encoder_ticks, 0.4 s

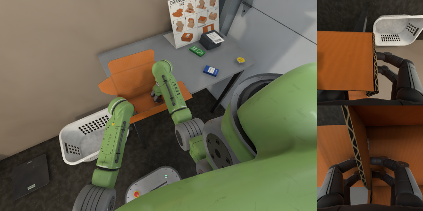R joints 9 -13 60 54 43 -123 -53, 499 -267 797, 4 0 -100, 6 100 0, 0, tips 19 -8 127, 18 5 126, -18 6 128, -18 -6 128. L joints -37 -18 55 67 18 -100 -27, 494 -39 814, 42 -3 -91, 6 100 0, 6, tips 18 12 127, 18 -10 123, -18 -10 126, -18 11 129. Torso joints 688. Base. Camera 88 -33 1518, 45 -24 -86, -47 -88 0
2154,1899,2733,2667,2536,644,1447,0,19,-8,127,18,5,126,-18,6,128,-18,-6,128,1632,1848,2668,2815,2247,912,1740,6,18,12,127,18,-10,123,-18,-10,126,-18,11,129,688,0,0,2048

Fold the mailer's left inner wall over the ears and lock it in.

2155,1890,2741,2669,2542,636,1452,0,19,-9,127,18,5,127,-18,6,128,-18,-6,128,1637,1844,2670,2818,2249,907,1736,0,19,4,122,18,6,108,-18,5,120,-18,-9,112,687,0,0,2048
